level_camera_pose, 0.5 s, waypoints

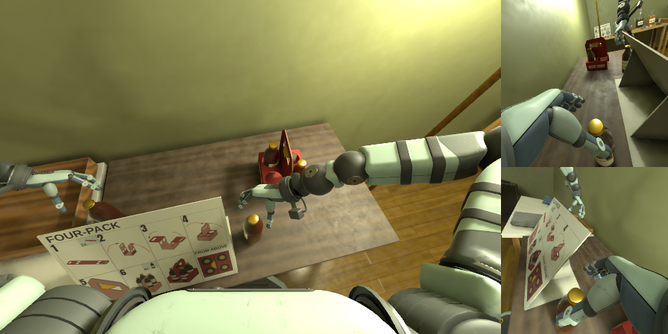R 10 534 188, -31 84 -45, -82 0 57, 81, tips 13 -9 104, 18 85 105, 3 88 105, -11 88 103. L -485 534 237, 39 84 -38, -70 0 -71, 81, tips 12 8 104, 17 -88 105, 3 -87 105, -10 -88 102. Base. Head 0 57. Camera 736, 0 84 54, 100 0 0
R503634297469584455418500557081t500500500i500500500m500500500r500500500 L379634309539584462430500429081t500500500i500500500m500500500r500500500 B500500500 E500500

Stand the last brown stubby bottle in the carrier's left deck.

R503643297t500502501i500501500m500498500r500499500 L379643308539584461429500429080t500498501i500502501m500501500r500501500
